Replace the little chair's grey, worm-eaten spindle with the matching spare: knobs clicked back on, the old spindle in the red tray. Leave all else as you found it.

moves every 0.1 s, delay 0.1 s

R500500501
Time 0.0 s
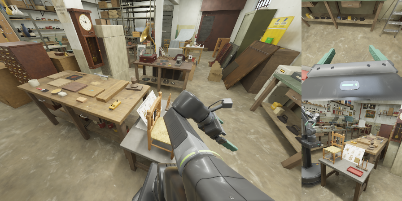C537 R575589312579560488484501401110e518523235 E522536

B500498502
B498494508
B497489516
B495483524
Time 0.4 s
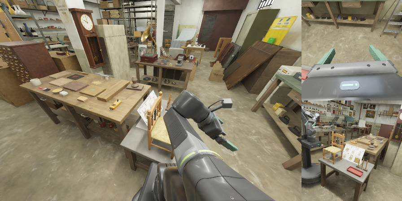C537 R575589312579560488484501401110e518523235 E522536

B494478532
B493472539
B492467546
B491463552
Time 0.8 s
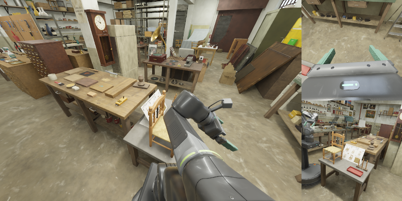C537 R575589312579560488484501401110e516523236 E522536

B490459558
B490455564
B489452569
B488449572
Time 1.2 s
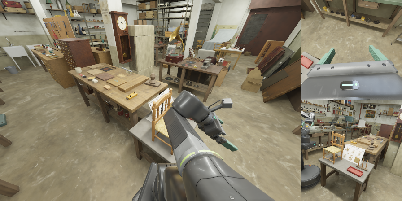C537 R575589312579560488484501401110e515523236 E522536

B488446576
B488444578
B488443580
B488442581
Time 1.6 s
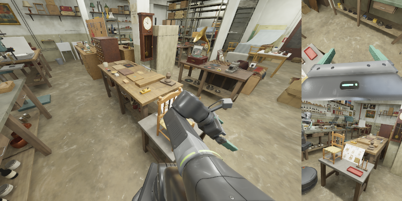C537 R575589312579560488484501401110e515523237 E522536

B488442581
B488443580
B488444579
B488446577
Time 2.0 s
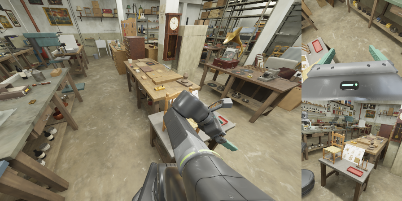C537 R575589312579560488484501401110e515523237 E522536

B489448574
B489450570
B489454565
B490458560
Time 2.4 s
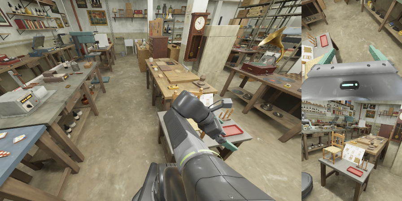C537 R575589312579560488484501401110e515523237 E522536

B491461555
B492466549
B493471542
B494476534
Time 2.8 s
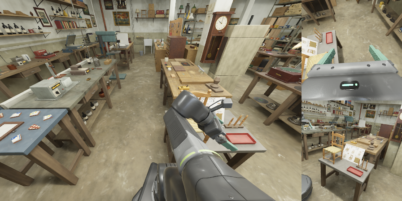C537 R575589312579560488484501401110e518523235 E522536

B495481527
B496486519
B497492511
B499497505
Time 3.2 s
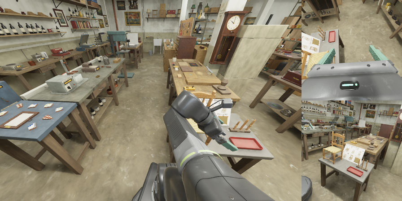C537 R575589312579560488484501401110e517523235 E522536

B499497505
B498492512
B496486520
B495481528
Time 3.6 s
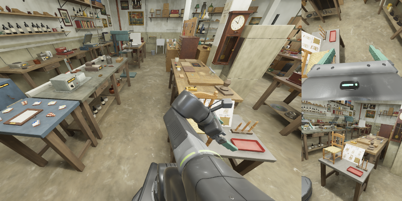C537 R575589312579560488484501401110e518523235 E522536

B493476536
B492471543
B492466549
B491462555
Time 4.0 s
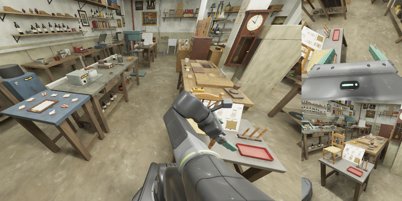C537 R575589312579560488484501401110e516523236 E522536

B490458561
B489455566
B489452570
B489450574
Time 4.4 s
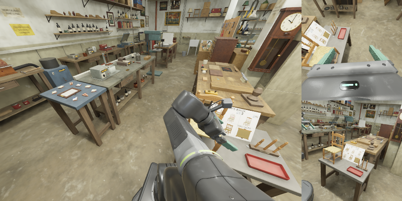C537 R575589312579560488484501401110e515523237 E522536

B489448577
B488446579
B488445581
B488444582
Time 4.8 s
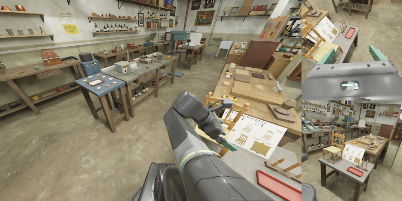C537 R575589312579560488484501401110e515523237 E522536

B488444581
B488445580
B488447579
B488448577
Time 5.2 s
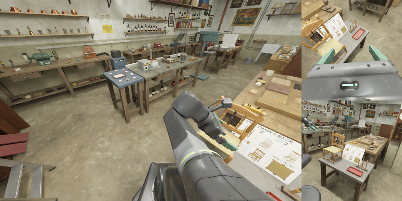C537 R575589312579560488484501401110e518523235 E522536

B489450573
B489453569
B489456565
B490459560
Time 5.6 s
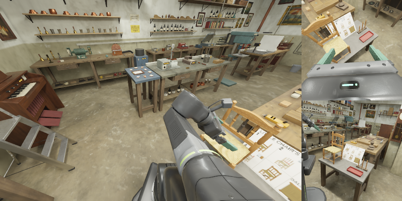C537 R575589312579560488484501401110e515523237 E522536

B491463554
B492468547
B493473541
B494477534
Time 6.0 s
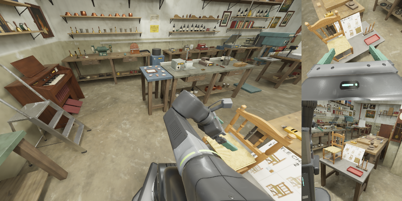C537 R575589312579560488484501401110e516523236 E522536

B495482526
B497487519
B498493511
hold
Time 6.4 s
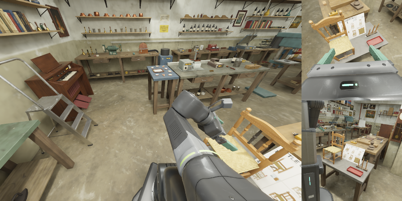C537 R575589312579560488484501401110e517523235 E522536

hold
hold
hold
hold
E490501
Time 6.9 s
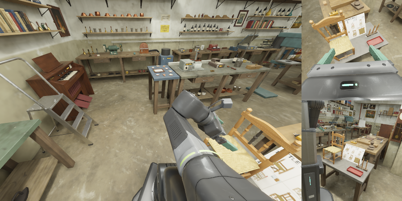C537 R575589312579560488484501401110e518523235 E522536

E466503
E434506
E402508
E376510
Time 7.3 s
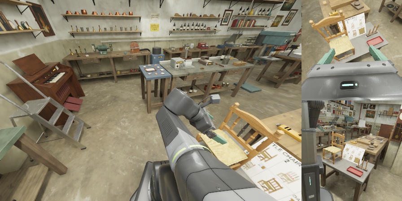C538 R559589324580560502501501400110e517523239 E512537

E361512
E358512
E368512
E389510
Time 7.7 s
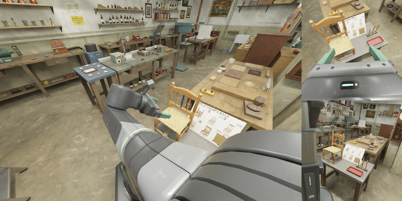C540 R504588344569560541551501414110e510522248 E482540

E420507
E454504
hold
hold
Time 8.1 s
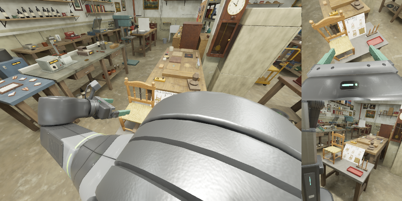C542 R459587338547560565580501441110e502521252 E459542

hold
hold
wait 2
R499501500
R499505500e500505500
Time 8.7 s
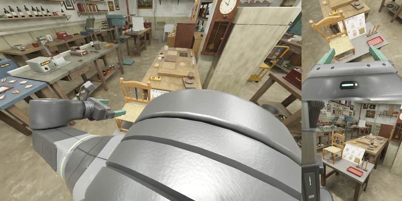C542 R456587337545560566582501443110e501521252 E457542

R499513501e500513499
R499520501e499519499
R499525500e499520500
R499525500e498520501
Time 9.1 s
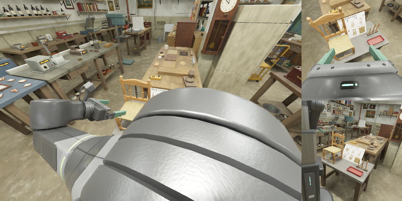C542 R456588337545560566582501443110e501520253 E457542

R499521501e500520500
R500520501e500521499
R500521500e500521500
R499520500e501520500
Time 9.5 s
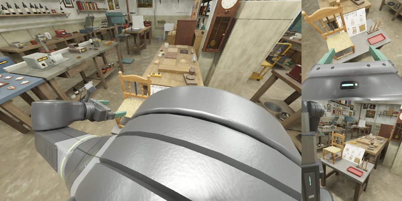C542 R456589337545560566582501443110e500520253 E457542

R499519500e501520500
R499515501e502521499
R499508501e503516499
hold
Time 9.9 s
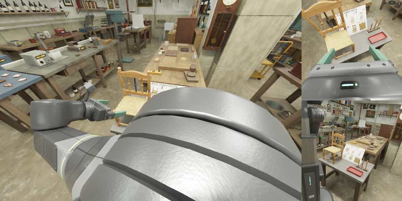C542 R456588337545560566582501443110e501520253 E457542

hold
hold
hold
R498499503500504503460
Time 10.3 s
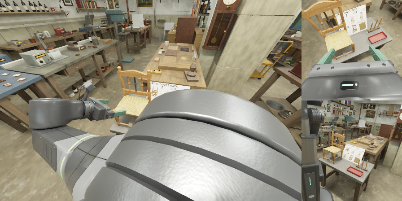C542 R456587337545560566582501443110e501521252 E457542

R498498504500506505460
R498499502500504503460
hold
hold
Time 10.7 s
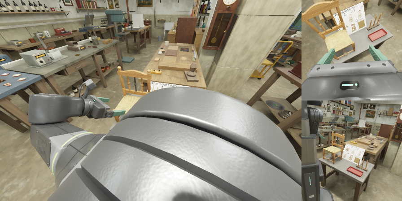C542 R456587338546562563578505438104e499520252 E457542

R499500501500500500460
R499500501500500500476
hold
hold
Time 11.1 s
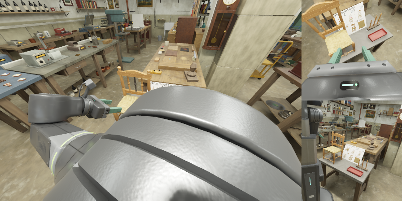C542 R456587338546562563578505438053e498520252 E457542

hold
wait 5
R482505498498497503500
R464509495496494507500
R452508495495496511500
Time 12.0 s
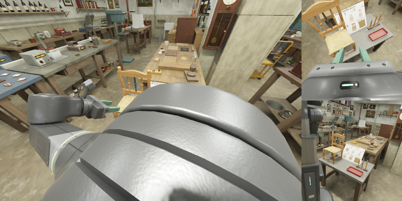C542 R453587338544564564579506439048e498520254 E457542

R446505497495501513500
R443501501495505513500
R445497506495508513500
R455495512495511512500
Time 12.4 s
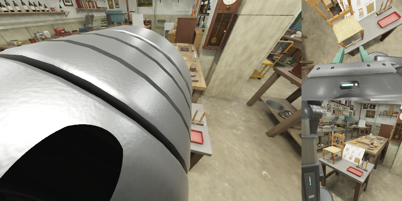C542 R430590337532574559577516439048e488514263 E457542

R467496516496514511500
R479497518497515511500
R488498519498516510500
R495499521498516510500
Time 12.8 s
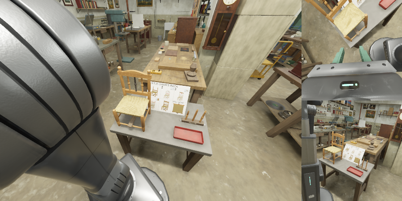C542 R415588343529583548560524423048e471511268 E457542

R499500522498516509500
R503500522499517508500
R506500522499517508500
R509500522499517508500
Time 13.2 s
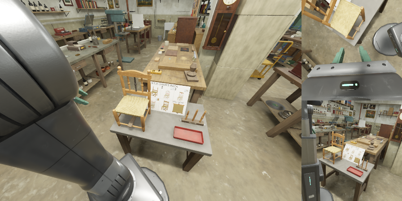C542 R414588353528588538534528410048e462510271 E457542

R511499523500517508500
R511499524501517508500
R511499524500517508500
R512498525500516508500
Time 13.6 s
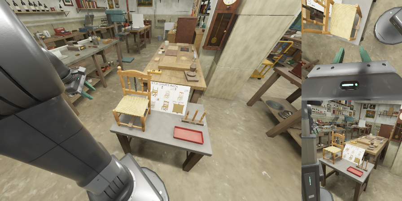C542 R419588363526592531505530405048e457510274 E457542

R513498526501516509500
R514498526502517509500
R516497526502517508500
R518496526502517508500
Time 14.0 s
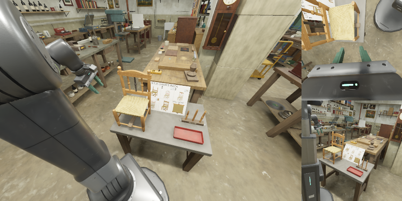C543 R425587374520595525477530407048e453510280 E457542

R519496526502517508500
R521496527502516508500
R523495527503516508500
R525494526503517508500
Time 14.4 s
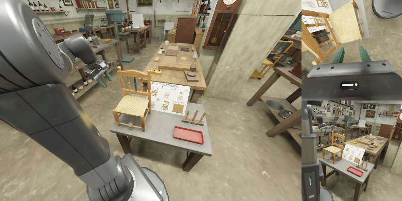C543 R433586386514596523450527418048e451511286 E457542

R526494526503517508500
R528494526504517508500
R531494525504516508500
R533493523504516508500
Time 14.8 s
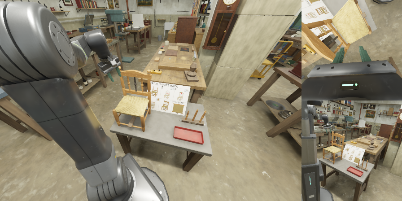C543 R445583398508596525427523435048e452512293 E457542

R535492523504517508500
R537492522505517508500
R539491521505516508500
R541491518505516507500
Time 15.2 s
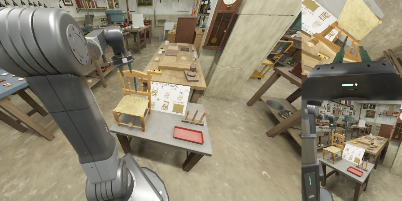C543 R461580409503595530411516457048e455513299 E457542

R543491517505517507500
R543490515506516507500
R542490513506515506500
R537491509504513505500
